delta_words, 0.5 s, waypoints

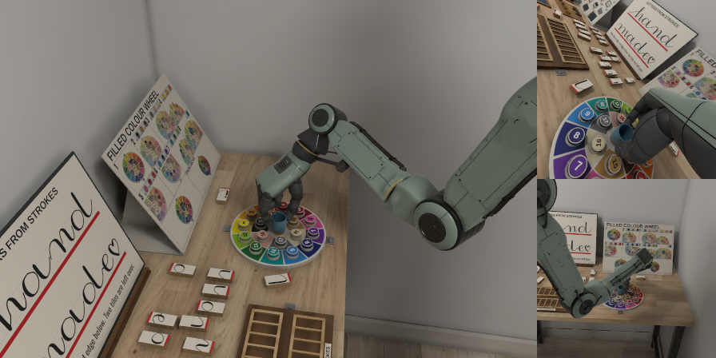R 40 761 888, 1 100 0, -92 0 -39, 18, tips 19 30 148, 21 82 150, 8 53 84, -13 48 74. Base. Camera 815, 1 59 81, 100 -2 0

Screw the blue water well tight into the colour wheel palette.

R up 1 cw 42 close 15t502514497i501485497m500500494r500501495 B500500500
